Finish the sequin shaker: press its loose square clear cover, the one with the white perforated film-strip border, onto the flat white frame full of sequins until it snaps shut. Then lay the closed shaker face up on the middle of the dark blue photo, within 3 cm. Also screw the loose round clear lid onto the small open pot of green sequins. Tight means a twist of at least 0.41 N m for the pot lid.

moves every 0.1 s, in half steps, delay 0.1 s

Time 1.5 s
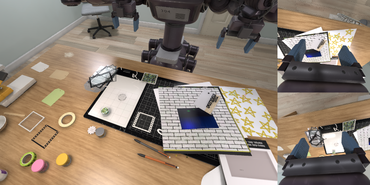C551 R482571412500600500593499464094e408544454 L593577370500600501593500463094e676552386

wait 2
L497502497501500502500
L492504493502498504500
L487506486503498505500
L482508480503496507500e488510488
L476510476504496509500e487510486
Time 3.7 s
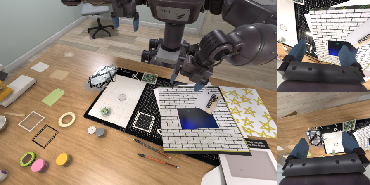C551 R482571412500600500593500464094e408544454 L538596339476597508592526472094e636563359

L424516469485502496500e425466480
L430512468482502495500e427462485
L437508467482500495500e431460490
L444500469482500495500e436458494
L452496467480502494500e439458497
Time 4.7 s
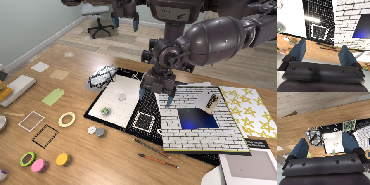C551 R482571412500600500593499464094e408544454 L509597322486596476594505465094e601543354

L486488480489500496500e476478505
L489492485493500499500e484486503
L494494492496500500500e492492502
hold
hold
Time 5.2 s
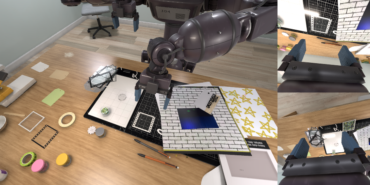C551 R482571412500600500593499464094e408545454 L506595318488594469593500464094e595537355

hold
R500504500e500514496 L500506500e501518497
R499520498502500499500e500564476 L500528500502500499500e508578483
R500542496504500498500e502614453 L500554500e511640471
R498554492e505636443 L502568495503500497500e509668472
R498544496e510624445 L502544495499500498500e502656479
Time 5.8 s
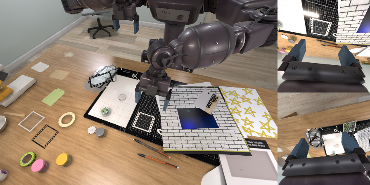C551 R482576412501600501593499464094e408558450 L506601318488595470593500464094e597553352

R501524506496500502500e509584456 L503510501e493634490
R503512507496500502500e503538477 L501498502496498502500e485608500
R501504502 L501498497496498502500e485570507
R501496502 Le492528506
L502496504
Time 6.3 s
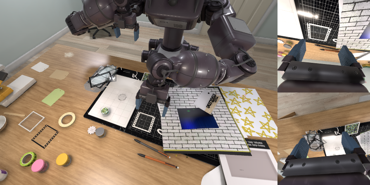C551 R482583412501600500593499464094e410576440 L506607317488594469593500465094e595586349

hold
R499506498500500500500
L497508497500500500460
R500500500 L490522492500502500460
L484542485499502498460
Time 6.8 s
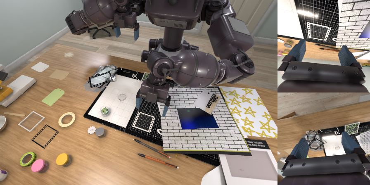C551 R482582412501600499593499464094e409576440 L506606317487594468594500465094e594587350

L483552482501502497500
L482550484500502500500
L482548484500504500460
L485542487500502500460
R500500500 L490530493
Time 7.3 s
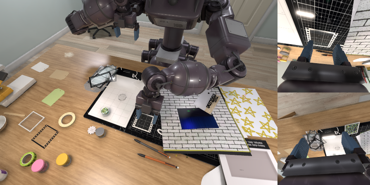C551 R482583412501600499593499464094e409576440 L501619313488594469593499462050e590592351

L497520497
L499516498
L500518500
hold
hold
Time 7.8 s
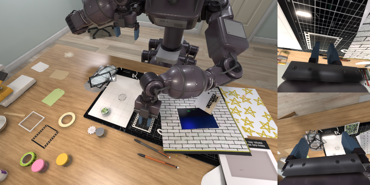C551 R482582413501600499593499464094e409576441 L500623312487594468593500462025e588594352

hold
hold
L479516498
L459516497
L444516497500498500500
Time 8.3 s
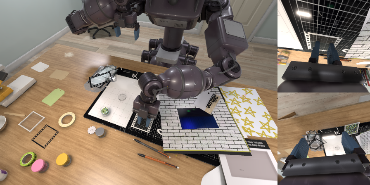C551 R482582413501600499593499464094e409576441 L497623312487594468593500462024e587594352

L441516496500496500500
L441516496500496500500e437488516
L441518496e438486518
L444518488500496500500e437486520
L449518480
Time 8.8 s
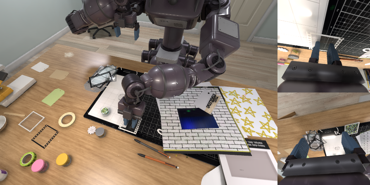C551 R482582413501600499593499464094e410576441 L483622311488594469593500464024e571590355

L460518470
L473518464
L486518474
hold
hold
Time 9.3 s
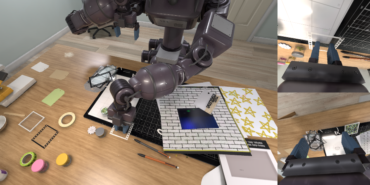C551 R482582413501600499593499464094e410576440 L475622305489594469594500465025e557585360

hold
L506516495498496501500
L514512496498496501540
L513502494499496498540
L507490490499498498540
L493488481500502500540
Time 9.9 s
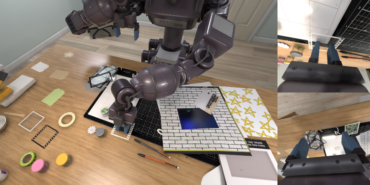C551 R482583412501600499593499464094e409576440 L477622305489594468594500467025e559585359

L486490474500504500540
L481500473500504500533
L484504474
L492504484
hold
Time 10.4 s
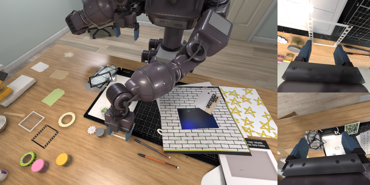C551 R482582412501600499593499464094e410576440 L473621298489594469594500465064e549579364

hold
hold
hold
L500500500
hold
hold
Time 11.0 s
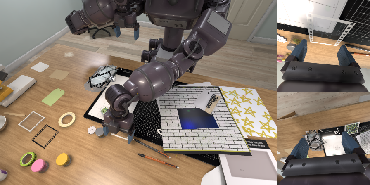C551 R482582412501600499593499464094e409576440 L473620297489594468594500465087e548578365

L500508500
L499514498498502501500
L499516498
L500512500500500500500
hold
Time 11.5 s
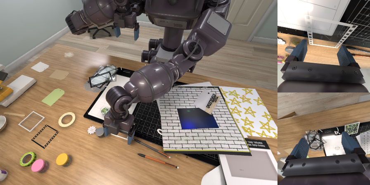C551 R482583412501600499593499464094e409576440 L473623297488594468593500464087e548579365

hold
L502502499500500500497
L500502500500500500496
hold
hold
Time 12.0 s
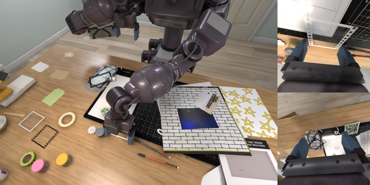C551 R482582412501600499593499464094e409576440 L473623297488594468594500465087e548580365

hold
L500502500500500500497
hold
L500500500500500500497
hold
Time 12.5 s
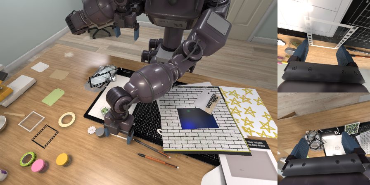C551 R482583412501600499593499464094e410576440 L473623297488594468594500465080e547580365

hold
L502502499500500500496
L502502499500500500508
hold
hold
L500500500
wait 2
L500476500
L499452503
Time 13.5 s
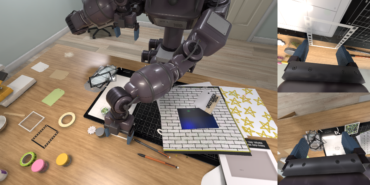C551 R482583412501600499593499464094e410576440 L473623297488594468594500465080e548580365

L502438510
L508446523
L516468539
L521490556500498500500e566526467
L526500567
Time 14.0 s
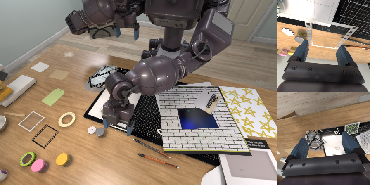C551 R482583412501600499593499464094e409576441 L475611302488594467594500465080e556579360

L532502580502498499500
L536504593
L537504600502498499500
L537502600e549528491
L537502600502498499500e541524494
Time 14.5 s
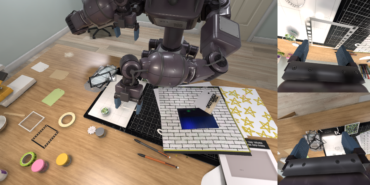C551 R482583412501600500593499464094e409576441 L484611325488594467594500466080e573589354

L537504600502496499500e533522496
L537504600e532498492
L537502600502498499500e530468484
L536498602e525448482
L536504602502498499500e516448486
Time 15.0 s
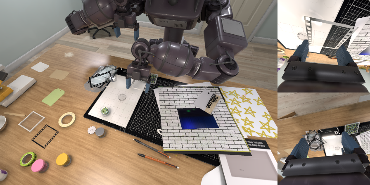C551 R482582412501600499593499464094e409576440 L494611352489594466595500469080e583589352

L535504600e507452490
L537502600503498501500e498446492
L533502591e491452495
L527502573502498499500e487462500
L516502543e487478501
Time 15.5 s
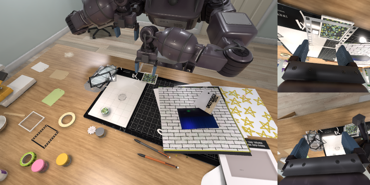C551 R482583412501600500593499464094e409576440 L504612378489594466595501470080e585575349

L505500515
hold
hold
hold
hold
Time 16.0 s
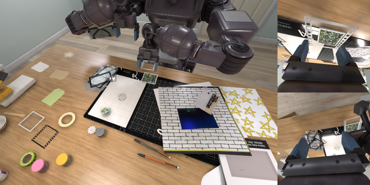C551 R482583412501600499593499464094e410576440 L507612383490594467596500471080e583573349

L500512480
L501520460502502499500
L503526448
L503526448500502500500
L502524462
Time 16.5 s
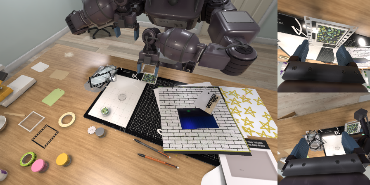C551 R482583412501600499593499464094e409576441 L507616376490594468595500470080e588575348

L503520477500502500500
L501518488
L500516496
hold
hold
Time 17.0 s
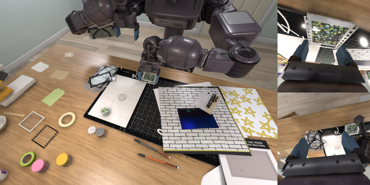C551 R482583412501600499593499464094e410576440 L507621370490594468595500469080e592577348

L500500500
hold
L500500500500500500510
L500500500500500500506e500492500
hold
hold
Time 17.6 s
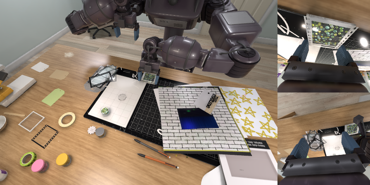C551 R482582412501600499593499464094e409576441 L507622370489594468595500469086e591577348

hold
hold
hold
hold
hold
L503492505506500499500
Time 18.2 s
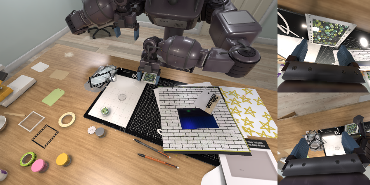C551 R482583412501600499593499464094e410576441 L507622370490594468595500469086e591577348

L505484511514500496500
L507490521524500491500
L509502529533500489484
L511508533535500490500
L510506531533500489500
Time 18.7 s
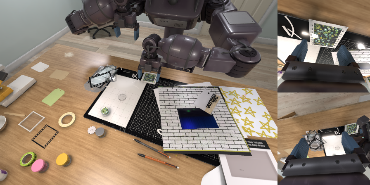C551 R482583412501600499593499464094e410576441 L509620375495599484595500469086e592577348

L506502517521500493500
L503502505
hold
hold
hold
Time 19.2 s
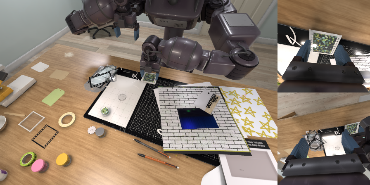C551 R482583412501600499593499464094e409576441 L510621379500600500595500469070e592580349

hold
L498506501
L499512503
L499514503
L500510500
hold
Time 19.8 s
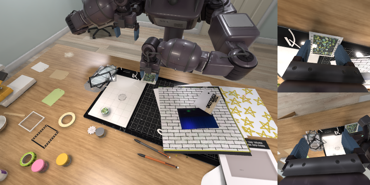C551 R482583412501600499593499464094e409576441 L510623379500600500595500469070e592581349

L500502500
hold
hold
L500508500
L500514500
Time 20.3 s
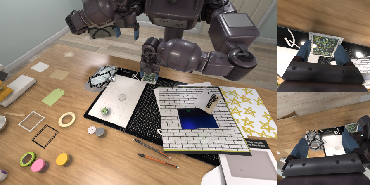C551 R482583412501600499593499464094e409576441 L510623379500600500595500469070e592581349

L500520500
L500526500e502506499
L501532502
L502536504
L502538504
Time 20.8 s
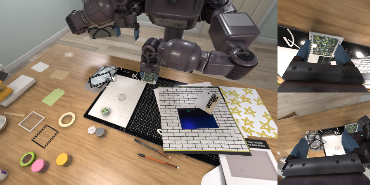C551 R482582413501600499593499464094e409576441 L510624379500600499595500469070e592581349

hold
hold
L500524504
L500512504
L500500504
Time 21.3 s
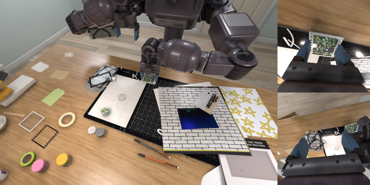C551 R482583412501600500593499464094e409577441 L510624379500600499595500469070e592581349

L502488504500500500520
L501488502
L500492500501500502500
hold
L500502500
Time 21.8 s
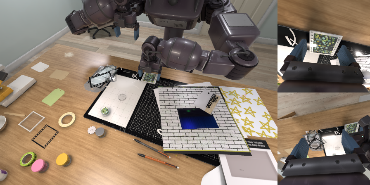C551 R482582412501600499593499464094e410576440 L510622379500600500595500469090e592580349

hold
hold
hold
L500510500
L500520500500500500497
L502516499
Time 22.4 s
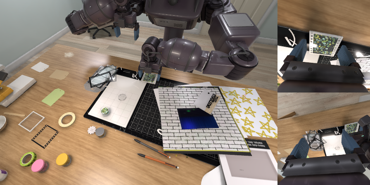C551 R482582412501600499593499464094e410576440 L510623379500600500595500469090e592581349

hold
L500500500500500500497
L500502500501500497497
L500502500
L500500500500500500497
